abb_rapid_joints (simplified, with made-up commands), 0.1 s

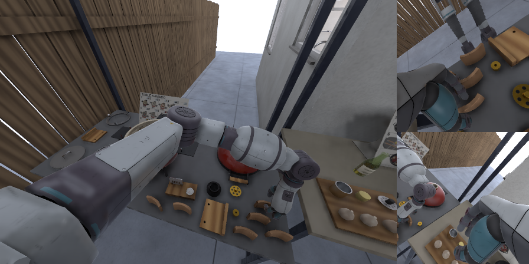R joints -38 71 89 126 100 -82 -1, 425 -521 499, 0 0 -100, 94 34 0, 32, tips 21 32 153, 34 84 155, 9 84 154. L joints 97 0 -103 87 95 -78 -95, 518 -223 88, 33 1 -95, 95 -1 33, 32, tips 21 -32 153, 33 -84 155, 9 -85 155. Torso joints 498. Base. Head 16 41. Camera 185 24 733, 72 21 -66, 28 -96 0
T_ROB_R: MoveAbsJ [-38.2,71.0,89.0,126.0,99.7,-81.7,-0.6], v10, fine, tool0;
T_ROB_R: g_MoveTo 31.6;
T_ROB_R: Set_thumb [21.3,32.0,153.1];
T_ROB_R: Set_index [34.0,84.3,155.0];
T_ROB_R: Set_middle [8.7,83.7,154.3];
T_ROB_L: MoveAbsJ [96.8,0.5,-102.7,86.7,95.0,-78.2,-94.8], v10, fine, tool0;
T_ROB_L: g_MoveTo 32.4;
T_ROB_L: Set_thumb [21.3,-31.6,153.3];
T_ROB_L: Set_index [33.4,-84.2,154.5];
T_ROB_L: Set_middle [8.7,-84.6,154.6];
Set_torso [498.0];
Set_base [0.0,0.0,0.0];
Set_head [16.4,41.3];

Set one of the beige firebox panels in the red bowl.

T_ROB_R: MoveAbsJ [-38.2,71.0,89.1,125.9,99.7,-81.8,-0.7], v10, fine, tool0;
T_ROB_R: g_MoveTo 31.3;
T_ROB_R: Set_thumb [21.8,32.4,152.8];
T_ROB_R: Set_middle [8.7,83.9,154.3];
T_ROB_L: MoveAbsJ [96.2,0.3,-104.0,86.0,94.5,-77.0,-95.4], v150, fine, tool0;
T_ROB_L: g_MoveTo 32.2;
T_ROB_L: Set_thumb [21.2,-31.8,153.3];
T_ROB_L: Set_index [33.4,-83.8,154.5];
T_ROB_L: Set_middle [8.7,-84.0,154.6];
Set_base [0.0,0.1,0.0];
